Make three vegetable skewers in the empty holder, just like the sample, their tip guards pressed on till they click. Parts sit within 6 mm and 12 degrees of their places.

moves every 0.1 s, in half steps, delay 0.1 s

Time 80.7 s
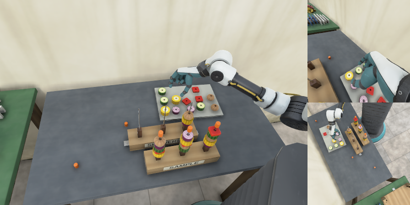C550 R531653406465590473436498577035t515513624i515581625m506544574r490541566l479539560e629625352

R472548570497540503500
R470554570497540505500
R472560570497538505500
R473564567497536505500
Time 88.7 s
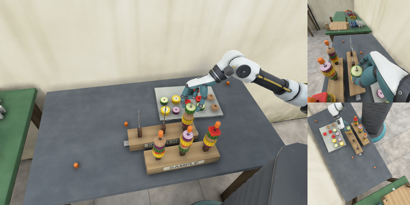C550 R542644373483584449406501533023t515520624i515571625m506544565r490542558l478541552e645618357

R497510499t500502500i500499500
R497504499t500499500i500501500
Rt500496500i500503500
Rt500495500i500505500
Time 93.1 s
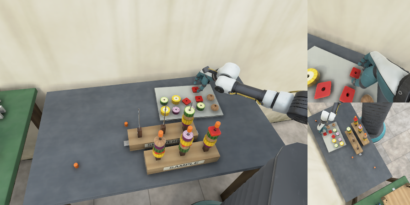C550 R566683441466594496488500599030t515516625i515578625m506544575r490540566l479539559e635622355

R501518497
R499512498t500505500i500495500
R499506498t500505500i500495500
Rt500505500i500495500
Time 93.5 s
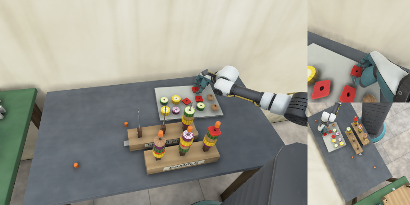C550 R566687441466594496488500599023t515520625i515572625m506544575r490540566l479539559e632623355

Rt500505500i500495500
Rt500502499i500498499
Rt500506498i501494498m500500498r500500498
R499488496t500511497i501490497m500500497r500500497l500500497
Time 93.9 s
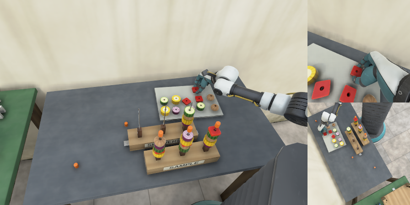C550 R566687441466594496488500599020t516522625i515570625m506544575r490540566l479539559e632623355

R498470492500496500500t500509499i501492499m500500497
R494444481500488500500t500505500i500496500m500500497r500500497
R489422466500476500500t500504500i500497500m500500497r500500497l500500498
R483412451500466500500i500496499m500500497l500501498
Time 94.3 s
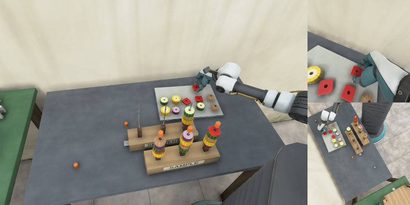C550 R565680438466594494482500598019t515523625i515569626m507544571r490540563l479539556e636622355

R480414441500462500500t500504499r500501498
R476420438500460500500
R476426438498458501500t500505499i501495499m500500499
R476430438498456501500t500506499r500501499
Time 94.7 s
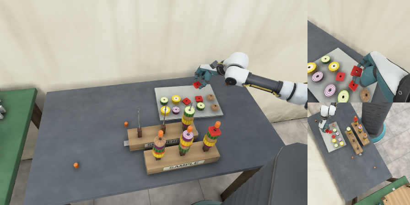C550 R561663427469594486457500590019t515523624i515569625m507544568r490541560l478540555e648616359

R477434440498458501500t500507499i501493499m500500498l500500499
R477438440500458500500r500501498
R475440441500458500500
R475444439498458501500m500501499l501501499
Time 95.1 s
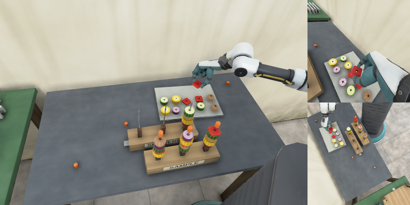C550 R557651415475594477432500574019t515523624i515569625m507544566r490542559l478540554e655607366

R475448439498458501500t501507499
R477450440500458500500
R477452440500460500500
R475456441498460501500
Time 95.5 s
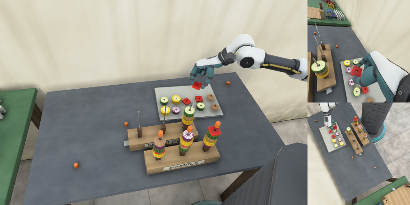C550 R553641402483594471414500551019t515523625i515569625m507545565r490542558l479541553e656600371

R475458439498458501500t500506499i500494499
R475462439500458500500t500505499i500495499
R475464439500460500500t500504499m500499501r500500501l500499501
R475468439500460500500m500499502r500499501
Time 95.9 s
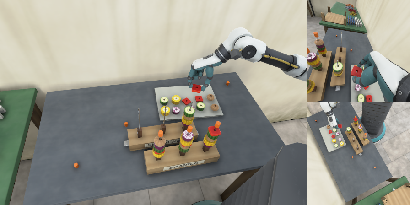C550 R548633390492594467403500524019t515523624i515569625m507545565r490542558l479541553e650602372

R475472439500460500500i501496499
R477476440499460498500r500500501l500500501
R478482444499462498500
R481490453500470500500
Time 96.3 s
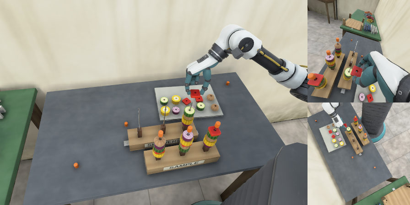C550 R544628378502594466400500495019t515522624i515569625m507544567r490542560l479540554e638610369

R487500466500480500500
R494502481500488500500
R497500490
R499498496
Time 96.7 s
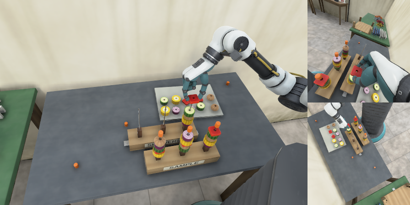C550 R541628372506594467402500482019t515523624i515569625m507544567r490542560l478540555e628616365

hold
hold
R499504498498500501500
R498510501
R498516501498500501500
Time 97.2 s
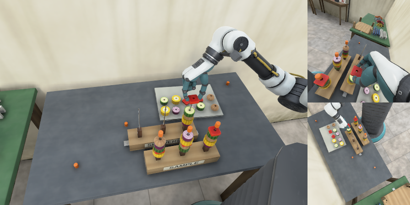C550 R541629372506594466402500482019t515523624i515569625m507544567r490542560l478540555e628616364

R499516498498500501500
R499516498
R499516498
R499522498
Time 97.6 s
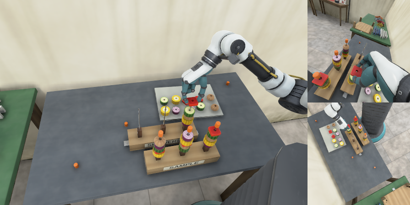C550 R541632372506593465402499482019t515523624i515569625m507544567r490542560l478540555e629617363

R501528497
R501534497
R499536498
R499528496
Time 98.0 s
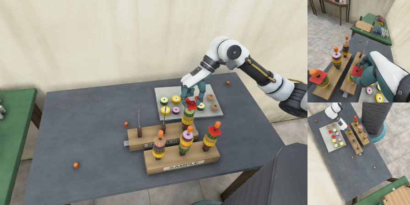C550 R541638372506593465402499482019t515523624i515569625m507544567r490542560l478540555e629619361

R499516498t500504500i500497500
R499508498t500501500i500499500
Rt500499500i500501500
Rt500497500i500503500
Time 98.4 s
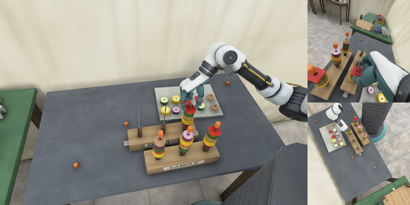C550 R541643372506593465402499482020t515522625i515570626m507544567r490542560l478540555e629621358

Rt500495500i500505500
Rt500485500i500515500m500500503r500500502l500500502
Rt500487500m500500505r500498503l501498503
R499498498m500500505r500498503
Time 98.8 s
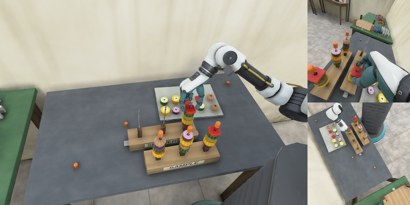C550 R541643372506593465402499482030t515516625i515577626m507544568r490542561l478540555e629621358

Rt500498500m500500504r500499503l500499502
R499490504l500500502
R498478513500504500500r500500502
R496480528498512501500
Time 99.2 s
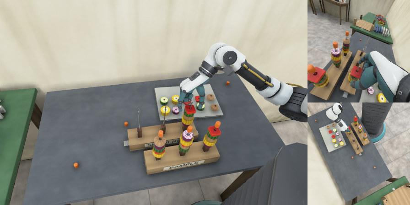C550 R541643373506593465402499482043t515507625i515586626m507543574r490540564l479539558e628621359

R497496543496522501500
R497514551494530502500t500501500i500498500
R496526556494534502500t500506500i500494500m500500498r500501499l500501499
R496534556494536502500t500500499i500499500m499500500r499500500l500500501
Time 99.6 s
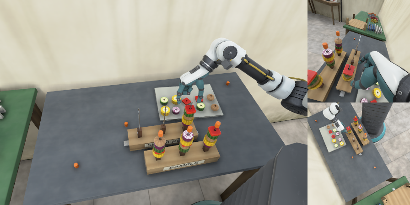C550 R541642379502593463400499492042t515508625i515586626m507543574r491540566l479539559e631617363

R496538556496536501500t500505500i500495500m500500499l500500499
R496542554496536501500t500499500i500499500m500500501r500500501l500500501
R497542551494536502500t500501500i500501500m500500501
R498544553494538502500t500499500i500502500
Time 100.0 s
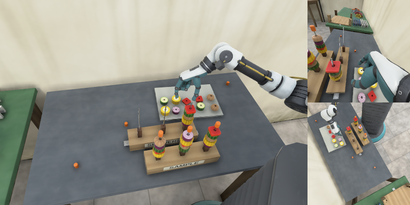C550 R539650393489591459402498521036t515512624i515581626m506543573r490540565l479539559e633617363

R498544553494538502500
R497546551494536502500
R497548551496536501500
R497550551497536503500
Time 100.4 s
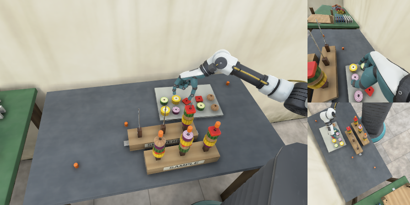C550 R539660404477588459411498546038t515511624i515583626m506543574r490540566l478539560e633618361

R497550549497536503500
R496550547496534501500
R497550543496532501500
R498544532496526501500
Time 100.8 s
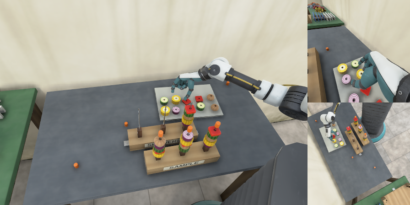C550 R538671415466587463425499566038t515511624i515583626m506543574r490540566l478539560e628620359

R498534520498518501500
R499520509
hold
hold
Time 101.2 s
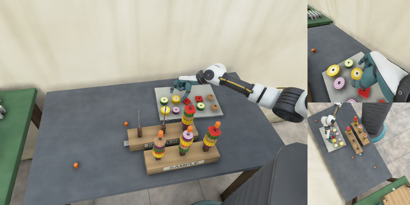C550 R537679421461586466435500576038t515511624i515583626m506543574r490540566l478539560e623621358

hold
R501496497500502500500
R499500498
R499510498
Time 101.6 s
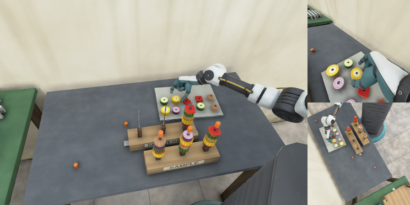C550 R537679421461586466435500576038t515511624i515583626m506543574r490540566l478539560e623621358

R499518498
R501522497
R501522497t500505500i500496500
R501518497
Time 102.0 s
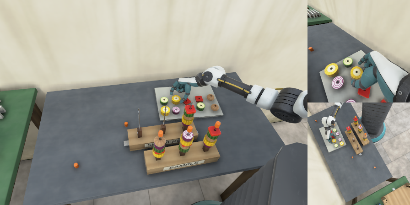C550 R537683421461586466435500576038t515511624i515583626m506543574r490540566l478539560e621621357

R499512498i500495500
Rt500504500i500495500
Rt500504500i500494500
R501496497t500504500i500494500
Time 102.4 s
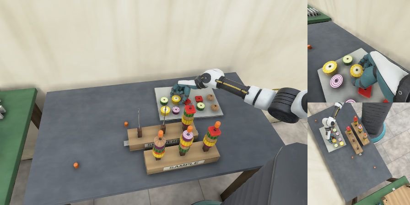C550 R537686421461586466435500576030t515516625i515577626m506543574r490540566l478539560e619621357

Rt500500499i500498500
Rt500505499i500495499m500500499r500500499l500500499
Rt501509499i501491498m500500497r500500497l501500497
R501492496t501511499i501489498
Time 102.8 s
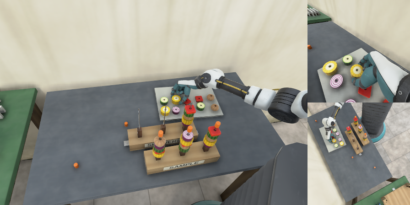C550 R537686421461586466435500576027t515517624i515574626m506543573r490540565l478539559e619621357

R498476492500498500500t501510499i501492499m500500497r500500497l501501497
R492456488500494500500i501492499m500500497r500500497l501500498
R479434473502486499500t500508499m500500497r500500497l500500498
R465420456500478500500m500500497r500500497l500500498
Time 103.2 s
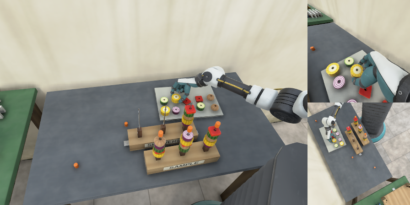C550 R536681419462586466433500575026t515518624i515574626m506544569r490540561l479540556e620621357

R454414441500470500500t500507499m500500497r500500497l500500498
R449414436500466500500i500492499m500500497r500501498l500501498
R446418433500464500500i501493499m500501498
R445418431498464501500
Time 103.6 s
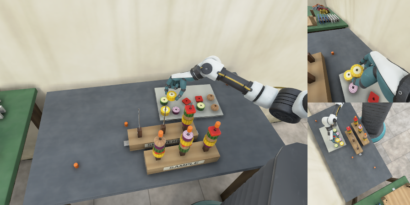C550 R527664408470586459419500559026t515518624i515574626m506544566r491541558l479540553e620621357

R442420430498464501500i501493499r499501499
R442422430500464500500
R442422428500462500500
R444426428500462500500
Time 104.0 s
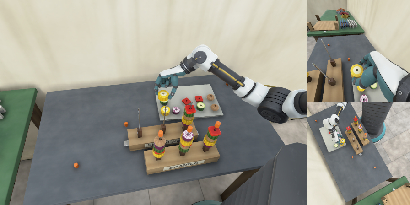C550 R517651395480586453408500539027t515518624i515574626m506544565r490542558l479541553e609620357

R441426426498462501500
R441428424498462501500
R441432424500462500500
R441434424500462500500
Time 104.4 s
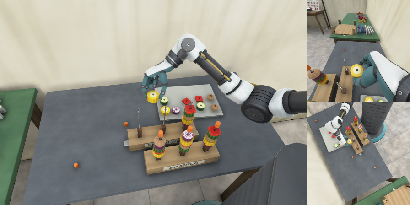C550 R504635379495586448400500510027t515518624i515574626m506544565r490542558l479541553e592616354

R444444428500462500500
R451462436500466500500
R467490456500478500500
R483508474500490500500
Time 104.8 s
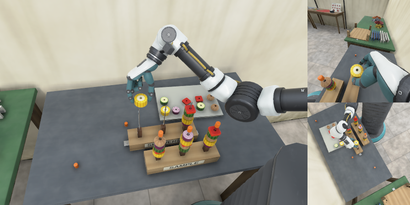C550 R493626365508586449401500485027t515518624i515574626m506544565r490542558l479541553e574607349

R496512489
R501504496500500500500
hold
hold
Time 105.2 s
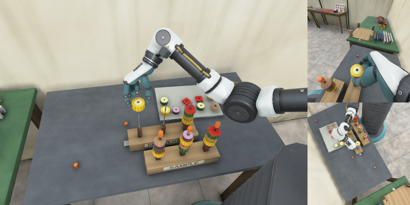C550 R492628363510585449402501482027t515518624i515574626m506544565r490542558l479541553e571606347

R501504497
R501512497502500499500
R504516499
R501516497
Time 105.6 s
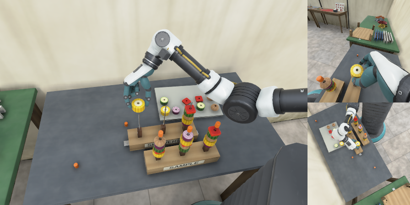C550 R492630363510586449402501482027t515518624i515574626m506544565r490542558l479541553e572606347

R501518497
R501518496
R501524497
R501538497
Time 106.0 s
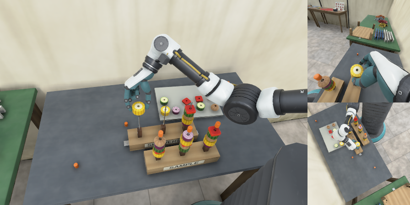C550 R492634363510586450402501482027t515518624i515574626m506544565r490542558l479541553e572607346

R503560497
R503576495
R501586496
R501586497
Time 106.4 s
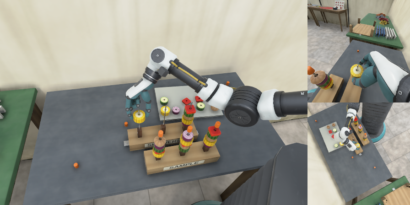C550 R492648363510586449402501482027t515518624i515574626m506544565r490542558l479541553e573609345

R501572497
R501554497
R501532497
R501520497t500505499i500495499
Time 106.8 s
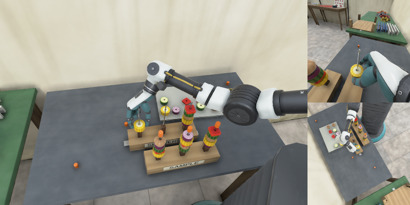C550 R492662363510586449402501482027t515518624i515574626m506544565r490542558l479541553e572607345

R501506497t500502500i500498500
R501502496t500499500i500501500
Rt500497500i500503500
Rt500495500i500505500
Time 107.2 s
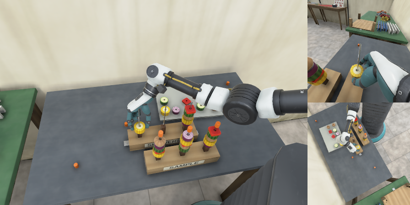C550 R492665363510586450402501482029t515516624i515575626m506544565r490542558l479541553e571607345

Rt500489500i500512500m500499504r500500503l500500502
Rt500492500i500510500m500500506r500500504
Rt500496500m500499507r500499503l500499505
Ri500501500m500500505r500500502
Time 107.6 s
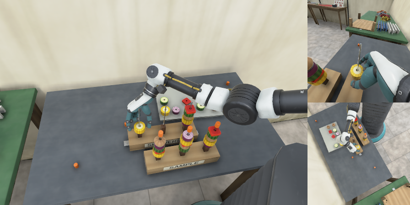C550 R492665363510586450402501482043t515507624i515586626m506544570r490541561l478541555e571607345

Rr500500502l501499503
Rr500500502l501499502
Rm500500501r500500502
Rr500500502
Rr500500502l500500501
hold
Rr500499501
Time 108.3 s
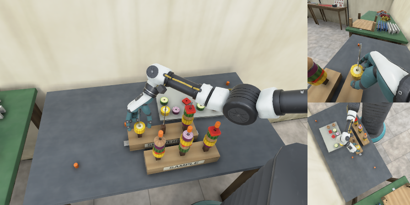C550 R492665363510586450402501482043t515507624i515586626m506544574r490541565l479539560e571607345

R501486504
R500472515
R504464534500508500500t500504500i500496500
R516466558499518496500
R532484574500528494500t500504500
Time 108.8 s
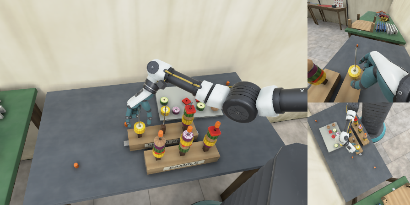C550 R492661367509586449401501484042t515508624i515585626m506544574r490540566l478539560e572606347

R543504577500534494500t500504500i500496500
R554522573500538494500i500496500
R558530572501538496500t500503500i500496500
R563534566501538496500
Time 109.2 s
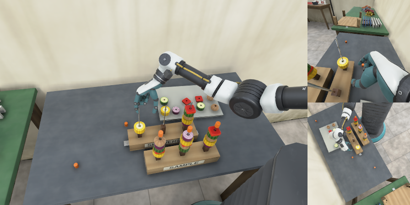C550 R500661383501585448400506507034t515513624i515580626m506544574r490540566l478539560e581610353

R567534565501538496500t501507499i501493499m500500498r500500499l500500498
R572534563501538497500t500501500i500497500m500500501r500500501l501500500
R576532562503540497500i500501500m500500501r500500501
R582532560504540499500m500500501l500500501
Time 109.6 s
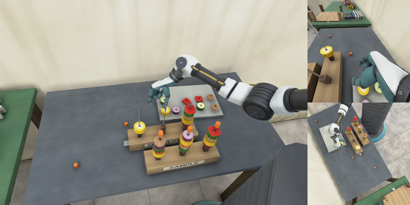C550 R513669397489586450406508533026t515518624i515574625m506544573r490540565l479539559e596616356

R586526559504538501500t500499500
R591522555503538503500
R594518552504538505500
R594516546504536505500
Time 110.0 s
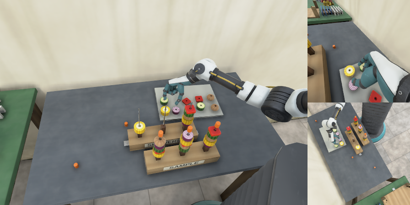C550 R530675410476587456419507558030t515516624i515578626m506544574r490540566l478539560e615621358

R592512538504534507500
R573510525504528507500
R550512514502518506500
R525510505501510504500
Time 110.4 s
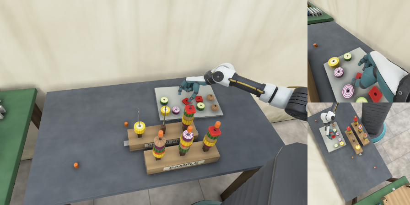C550 R548678419463586466435502576030t515516624i515578626m506544574r490540566l478539560e635620358

R511506501501504502500
hold
hold
hold
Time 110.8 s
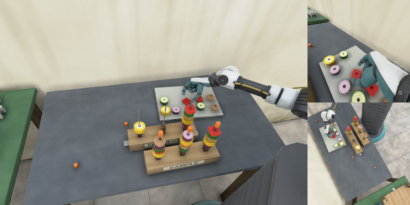C550 R551680420459586468438500579030t515516624i515578626m506544574r490540566l478539560e639620357

hold
hold
hold
R497498499
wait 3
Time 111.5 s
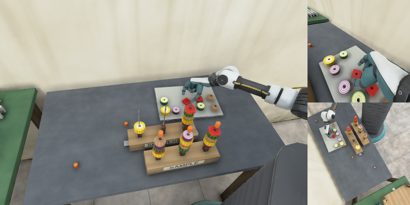C550 R551680420460586468438500579030t515516624i515578626m506544574r490540566l478539560e638620357

R499508498
R497518499
R497524497
R499522498t500505500i500495500
